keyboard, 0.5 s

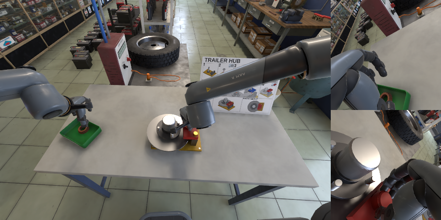R 102 506 356, 20 98 3, -22 1 97, 27, tips 17 26 123, 26 70 124, 6 69 124, -14 42 57. L -320 443 350, 0 100 1, 29 1 -96, 29, tips 18 -16 108, 27 -78 109, 6 -44 75, -13 -40 66. Head -2 49. Camera 1480, 0 75 66, 100 0 0

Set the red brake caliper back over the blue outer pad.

R> d3 r8 w1 q1 j3 x27 thumb 0 2 -1 index 0 -3 -1 middle 0 -3 -1
